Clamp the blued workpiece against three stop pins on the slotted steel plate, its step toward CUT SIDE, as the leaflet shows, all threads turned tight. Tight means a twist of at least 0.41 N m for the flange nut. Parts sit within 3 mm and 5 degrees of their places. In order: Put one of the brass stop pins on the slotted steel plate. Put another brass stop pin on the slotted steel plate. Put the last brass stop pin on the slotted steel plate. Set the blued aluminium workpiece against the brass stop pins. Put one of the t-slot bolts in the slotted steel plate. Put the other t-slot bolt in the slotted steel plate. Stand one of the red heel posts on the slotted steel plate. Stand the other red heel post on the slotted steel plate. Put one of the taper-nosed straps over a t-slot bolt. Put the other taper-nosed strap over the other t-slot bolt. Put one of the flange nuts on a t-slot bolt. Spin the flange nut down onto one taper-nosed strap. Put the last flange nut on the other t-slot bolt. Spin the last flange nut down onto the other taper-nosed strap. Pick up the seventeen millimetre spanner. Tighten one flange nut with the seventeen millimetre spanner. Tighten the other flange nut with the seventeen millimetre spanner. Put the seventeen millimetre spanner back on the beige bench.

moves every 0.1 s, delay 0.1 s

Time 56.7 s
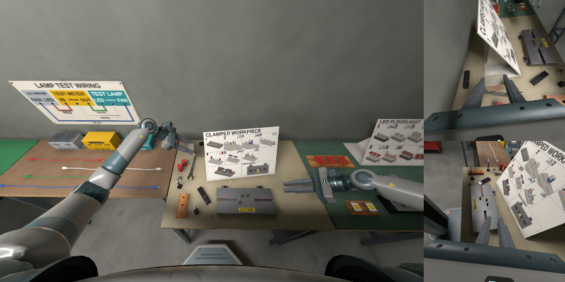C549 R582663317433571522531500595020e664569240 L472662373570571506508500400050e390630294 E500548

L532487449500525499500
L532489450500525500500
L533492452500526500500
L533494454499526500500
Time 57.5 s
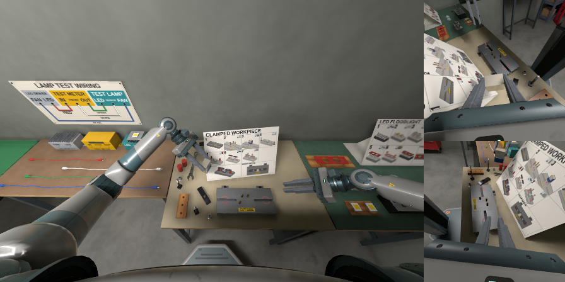C549 R582663317433571522531500595020e664569240 L494657342562571467453500412050e400630300 E500548

L536504464500525500500
L537506466500524500500e537491523
L538507468500524500500e540489524
L538509470500524500500e541485526
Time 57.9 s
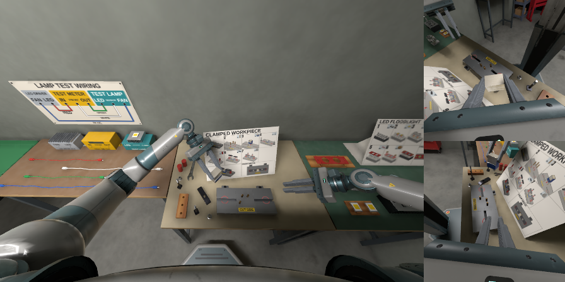C549 R582663317433571522531500595020e664569240 L506658330550571451430500429050e412630306 E500548

L540511472500525500500e547484525
L541513474500525500500e554485522
L543515476500524500500e559482520
L543517478500524499500e564480518
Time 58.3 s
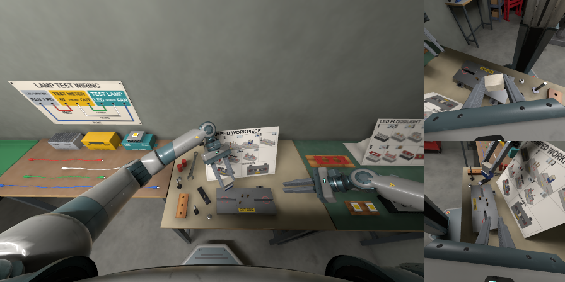C549 R582663317433571522531500595020e664569240 L519662321534571438413499451050e427625314 E500548

L544519481501524499500
L543521483501524499500
L538523485501522500500e573479503
L530522488501520500500e566478500
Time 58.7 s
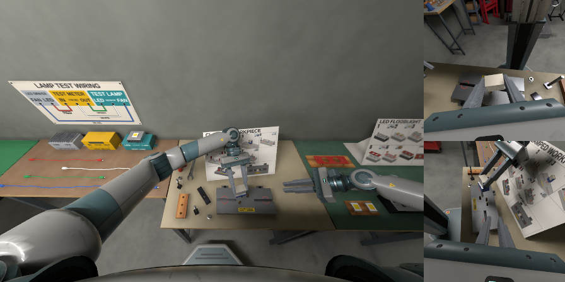C549 R582663317433571522531500595020e663569240 L534669314516570431403500477050e449619319 E500548

L519521491501516500500
L509518494501513500500
L502512496
hold
